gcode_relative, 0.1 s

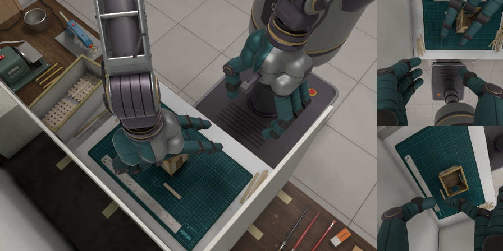R 744 13 901, -2 -1 -100, -91 41 1, 22, tips 0 -27 208, 37 164 207, 0 24 211, -37 164 207. L 483 128 991, 14 0 -99, 0 -100 0, 111, tips 0 71 232, 37 -68 235, 0 -68 234, -37 -68 235. Camera 896 279 1702, -32 -30 -90, -67 74 -1

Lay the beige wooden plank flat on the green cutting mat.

T1 G91 G1 X1.0 Y17.9 Z-13.1 A0.3 B-0.3 C-1.2 S21.6
T2 G91 G1 X0.0 Y-0.1 Z0.0 A0.0 B0.0 C0.0 S111.6
